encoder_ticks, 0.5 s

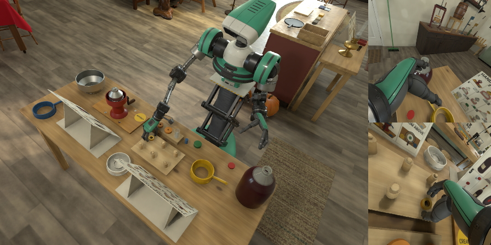R joints 44 20 -40 69 14 -64 43, 634 -184 31, -1 0 -100, 98 -21 -1, 50, tips 15 14 124, 23 79 125, 6 79 125, -10 40 66, -21 39 59. L joints 19 13 8 135 -14 -95 85, 498 353 340, 79 -14 -59, -17 -99 0, 96, tips 15 12 123, 21 -106 124, 4 -106 125, -13 -107 122, -28 -104 102. Torso joints 299. Base. Camera 1277 440 1182, -57 -35 -74, -60 79 9
2546,2281,1589,2832,2206,1323,2542,50,15,14,124,23,79,125,6,79,125,-10,40,66,-21,39,59,2261,2199,2141,3586,1893,971,3018,96,15,12,123,21,-106,124,4,-106,125,-13,-107,122,-28,-104,102,299,0,0,2048

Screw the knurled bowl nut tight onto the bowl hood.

2541,2277,1587,2818,2200,1340,2544,33,15,25,124,23,69,125,6,69,125,-10,40,66,-22,39,59,2262,2198,2141,3585,1893,971,3019,96,15,12,123,21,-106,124,4,-106,125,-13,-107,122,-28,-104,102,299,0,0,2048
